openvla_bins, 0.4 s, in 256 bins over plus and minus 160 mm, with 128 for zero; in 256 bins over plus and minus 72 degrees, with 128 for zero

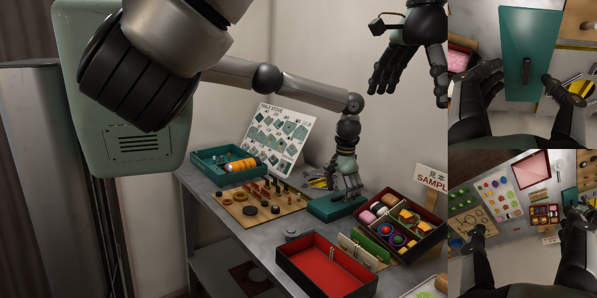R 351 -108 554, 2 94 34, -20 -33 92, 126, tips 0 -75 145, 23 74 147, 0 74 147, -23 74 147. L 408 150 1025, 3 93 36, -46 -31 83, 64, tips 0 42 145, 23 -40 147, 0 -39 147, -23 -40 147. Base. Camera 1432, -3 -94 -34

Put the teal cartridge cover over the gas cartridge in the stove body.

128 128 128 128 128 128 255 128 128 128 128 128 128 128 128 128 128 128 128 128 128 130 128 128 128 92 128 120 128 128 137 128 128 136 128 128 137 128 128 128 128
